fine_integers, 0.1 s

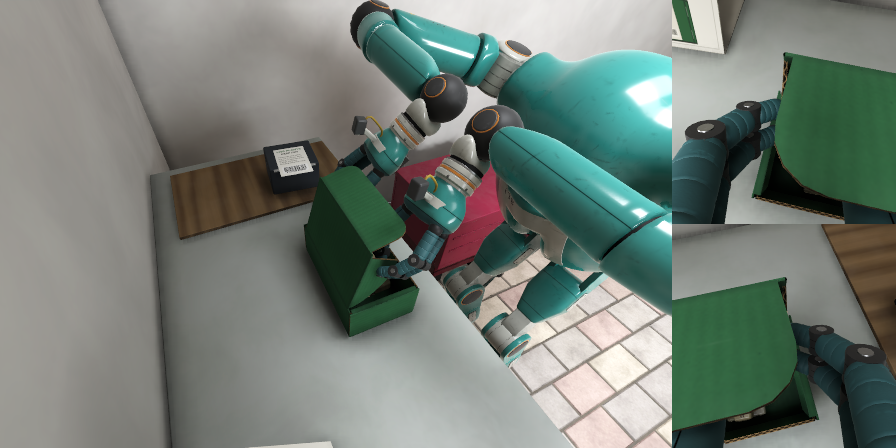R 562 -92 146, 70 -14 -70, -19 -98 1, 0, tips 0 -8 145, 12 8 146, -12 8 146. L 565 87 143, 70 13 -70, 17 -99 -1, 0, tips 0 8 145, 12 -7 147, -12 -7 146. Base. Camera 755 340 530, -29 -66 -70, -92 40 0
56249,-9236,14636,28076,-2696,11850,0,0,-754,14465,1152,833,14637,-1151,779,14604,56480,8654,14325,-28189,-2335,-11730,0,0,801,14500,1151,-736,14702,-1151,-745,14629,0,0,0

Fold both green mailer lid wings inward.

54919,-9160,12819,26545,-2891,14570,0,0,-10,14118,1151,9,14355,-1152,117,14327,55114,8589,12612,-26659,-2484,-14494,0,0,-29,14090,1152,209,14322,-1151,-53,14329,18,-15,3
